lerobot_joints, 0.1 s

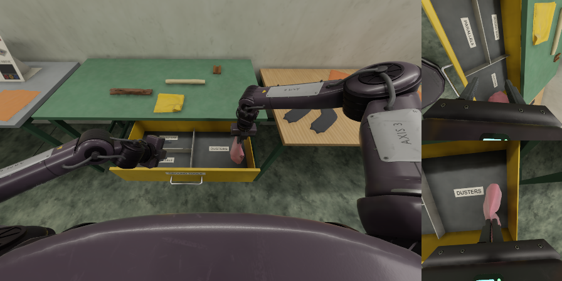R joints 96 23 -126 82 -57 10 -29, 530 -150 882, 0 0 -100, -1 -100 0, 3. L joints 34 74 -54 135 -49 -38 16, 429 192 968, 54 -20 -82, 77 -28 57, 60. Torso joints 794. Base. Head 0 56. Camera 127 1 1493, 55 0 -83, 0 -100 0
{"right_j1.pos": 96.5, "right_j2.pos": 22.8, "right_j3.pos": -126.4, "right_j4.pos": 81.5, "right_j5.pos": -57.3, "right_j6.pos": 10.4, "right_j7.pos": -29.3, "right_grip.pos": 3, "left_j1.pos": 34.0, "left_j2.pos": 74.3, "left_j3.pos": -53.5, "left_j4.pos": 135.0, "left_j5.pos": -49.4, "left_j6.pos": -38.2, "left_j7.pos": 16.0, "left_grip.pos": 54, "t1.pos": 794.0, "forward.pos": 0.0, "left.pos": 0.0, "turn_left.pos": 0.0, "pan.pos": -0.1, "tilt.pos": 56.1}

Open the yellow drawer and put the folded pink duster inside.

{"right_j1.pos": 95.8, "right_j2.pos": 22.6, "right_j3.pos": -126.6, "right_j4.pos": 81.1, "right_j5.pos": -56.7, "right_j6.pos": 10.1, "right_j7.pos": -29.7, "right_grip.pos": 0, "left_j1.pos": 34.3, "left_j2.pos": 74.3, "left_j3.pos": -53.3, "left_j4.pos": 134.6, "left_j5.pos": -49.8, "left_j6.pos": -37.3, "left_j7.pos": 15.6, "left_grip.pos": 54, "t1.pos": 794.2, "forward.pos": 0.1, "left.pos": 0.0, "turn_left.pos": 0.0, "pan.pos": -0.1, "tilt.pos": 56.0}
